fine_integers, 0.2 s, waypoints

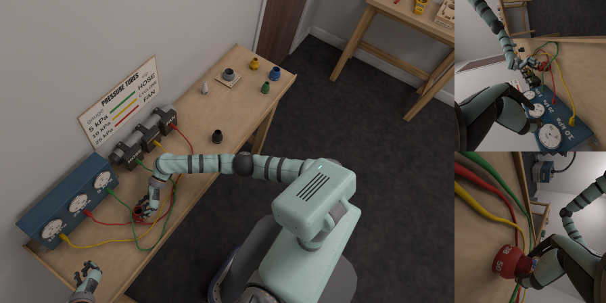R 559 151 52, 45 64 -62, -82 58 0, 20, tips 13 17 105, 13 61 105, 6 37 53. L 520 410 187, 82 0 -57, -1 100 0, 11, tips 13 -23 105, 13 -56 106, 5 -37 62. Base. Camera 144 352 1214, 23 -45 -86, -81 -57 9
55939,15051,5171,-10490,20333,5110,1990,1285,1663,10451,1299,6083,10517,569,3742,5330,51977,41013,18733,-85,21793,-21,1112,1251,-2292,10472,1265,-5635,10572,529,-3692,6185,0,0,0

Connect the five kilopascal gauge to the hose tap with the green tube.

55932,14998,5163,-10484,20339,5107,2361,1273,1377,10464,1262,6360,10535,569,3744,5321,52000,41015,18736,-85,21795,-20,1104,1224,-2220,10453,1253,-5595,10564,521,-3724,6124,-5,2,0
